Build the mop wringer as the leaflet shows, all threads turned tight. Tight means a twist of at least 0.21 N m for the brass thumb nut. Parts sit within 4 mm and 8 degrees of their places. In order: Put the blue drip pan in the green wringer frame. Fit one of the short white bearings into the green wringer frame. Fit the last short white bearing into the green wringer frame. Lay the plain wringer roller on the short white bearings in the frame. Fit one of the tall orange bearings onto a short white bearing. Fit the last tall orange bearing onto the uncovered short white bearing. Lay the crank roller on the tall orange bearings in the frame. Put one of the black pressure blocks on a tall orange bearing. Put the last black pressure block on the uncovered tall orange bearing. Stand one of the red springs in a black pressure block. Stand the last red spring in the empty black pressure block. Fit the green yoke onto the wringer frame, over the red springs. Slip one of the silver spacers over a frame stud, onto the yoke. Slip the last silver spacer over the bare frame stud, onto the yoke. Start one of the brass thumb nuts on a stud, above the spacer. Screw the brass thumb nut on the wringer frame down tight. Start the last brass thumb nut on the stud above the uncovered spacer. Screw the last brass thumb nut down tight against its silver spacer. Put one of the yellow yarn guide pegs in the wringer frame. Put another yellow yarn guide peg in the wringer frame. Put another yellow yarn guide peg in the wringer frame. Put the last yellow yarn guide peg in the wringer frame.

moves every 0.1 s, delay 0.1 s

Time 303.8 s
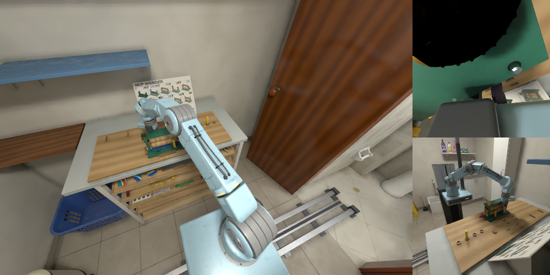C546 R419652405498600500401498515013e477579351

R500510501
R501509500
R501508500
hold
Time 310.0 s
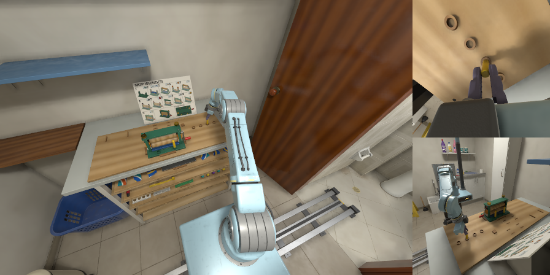C546 R500656452466594505515500599013e527585372

hold
R500487500
R500473500
R500463500
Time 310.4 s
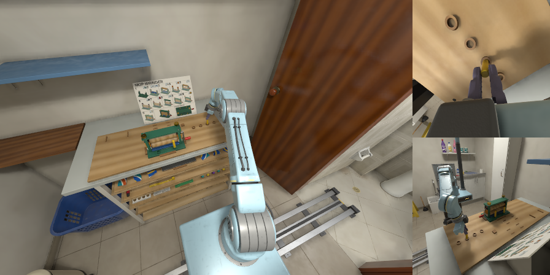C546 R500654452466594505515500599013e527584372

R500460500
R500459500
R500458500
R499459500
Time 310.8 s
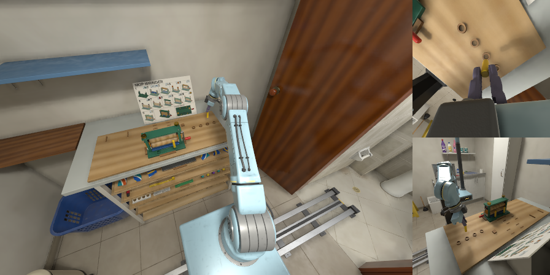C546 R500637452466594505515500599013e526578370

R497460497
R488466489500502500500
R478473480500503500500
R468482472500505500500
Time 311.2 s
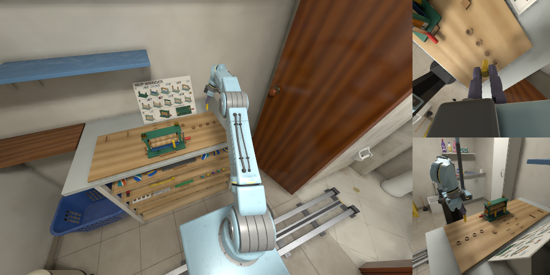C546 R498620450466594505516500599013e525572366

R464489466500507500500
R461495464500508500500
R461498464500509500500e477467467
R460500463500509500500e476472468
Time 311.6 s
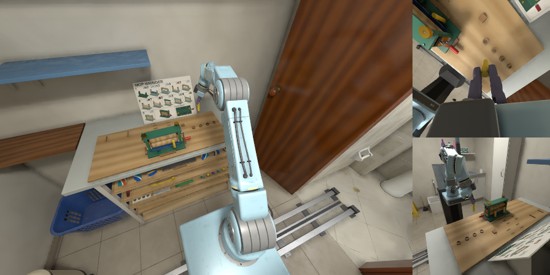C546 R483615437467594509525500597013e519555354

R461499463500508499500
R461499463500509499500
R461499464500509500500
R460500464500508500500
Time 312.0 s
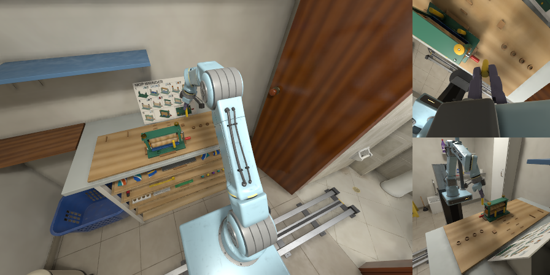C546 R466615420469594513538500592013e509544340

R461500464500508500500
R461500464500508500500
R460499463500509500500
R461501464500509499500
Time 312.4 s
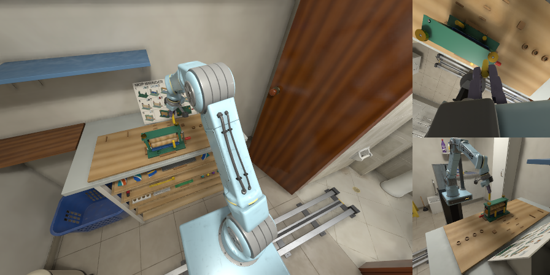C546 R448615404470594517549500587013e501539328

R461503464500508499500
R462509465500507500500
R466515469500505500500
R477525478500503500500
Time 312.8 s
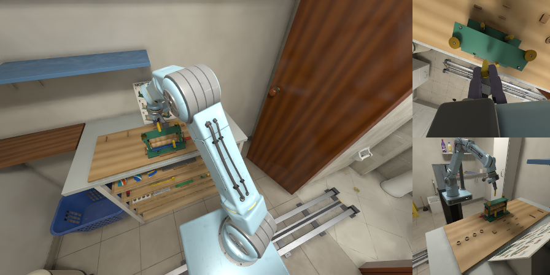C546 R431616388473594521560500580013e492537318

R488533488
R496537496
R499538499
R500537500
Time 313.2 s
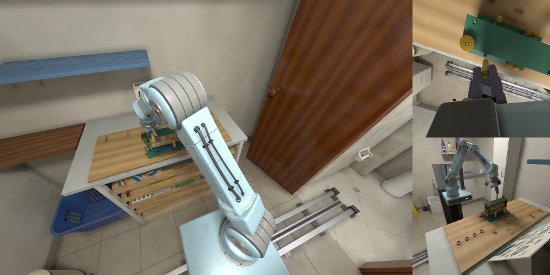C546 R425630382474594521562500578013e485541318

R501537500
R501530501
R500522500
R500511499
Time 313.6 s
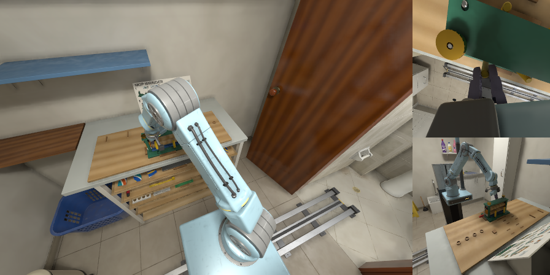C546 R425645382473594521562500578013e481546323

R500503500
hold
R500500500
hold
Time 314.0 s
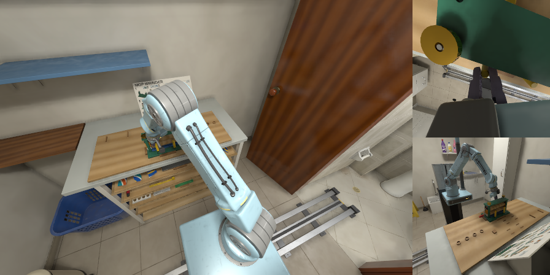C546 R425648382473594521562500578013e480548324

R500502500
R499504500500500501500
R499505500
R500505500
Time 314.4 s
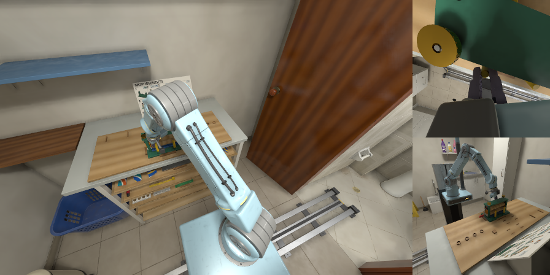C546 R424649382473594521562500578013e480548325

R500506500
R500506500
R500506500
R500507500
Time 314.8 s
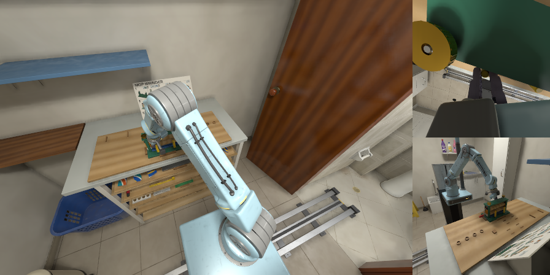C546 R424651382472594521562500578013e479549326

R500507500
R500508500
R500509500
R500509500
